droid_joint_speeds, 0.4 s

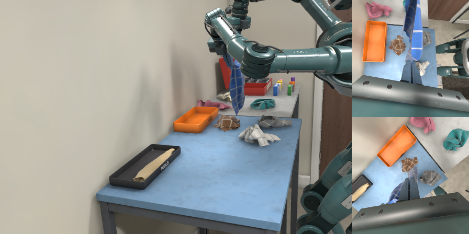R joints 143 11 -125 80 -48 83 79, 489 -75 374, 19 -11 -98, -48 -88 1, 2. L joints 92 37 -66 89 115 -91 -42, 471 87 318, -9 -53 -84, -98 18 -1, 2. Torso joints 373. Base. Camera 125 1398 499, 40 -87 -28, -92 -40 -7

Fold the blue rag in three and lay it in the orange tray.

[-0.01, 0.15, -0.02, 0.13, -0.09, -0.07, 0.64, 1.00, 0.21, -0.12, -0.12, 0.03, -0.25, -0.09, 0.22, 1.00, 0.000, 0.000, 0.000, 0.000]
